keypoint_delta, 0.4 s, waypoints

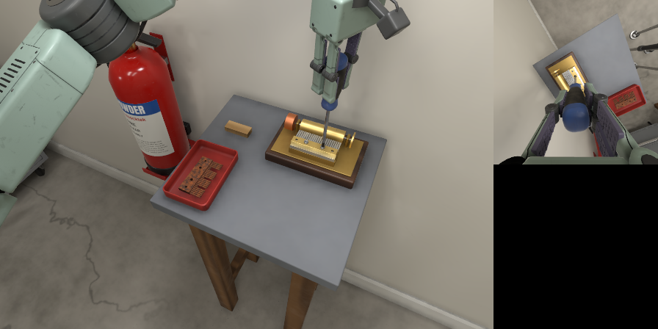R 121 329 424, 1 100 1, -83 1 -56, 28. Base. Camera 547, -4 78 62, 100 5 0

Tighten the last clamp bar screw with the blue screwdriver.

R501503503478501464520500532
